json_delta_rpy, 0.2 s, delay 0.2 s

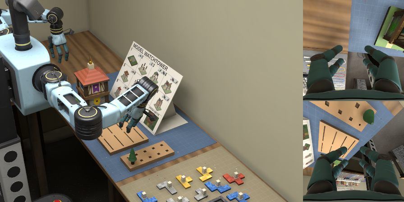R 317 -347 170, -18 36 -91, -89 -46 -1, 28, tips 18 -22 131, 19 22 131, -19 22 131, -19 -22 131. L 329 318 190, 0 0 -100, 5 -100 0, 50, tips 19 33 131, 19 -33 131, -19 -33 131, -19 33 131. Base. Camera -499 -1705 1305, 48 69 -54, 82 -57 0

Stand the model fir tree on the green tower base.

{"right": {"position": {"x": -0.9, "y": -16.3, "z": -18.0}, "rotation": {"roll": 0.2, "pitch": -0.2, "yaw": 0.0}}, "left": {"position": {"x": 0.1, "y": -0.4, "z": 0.1}}}
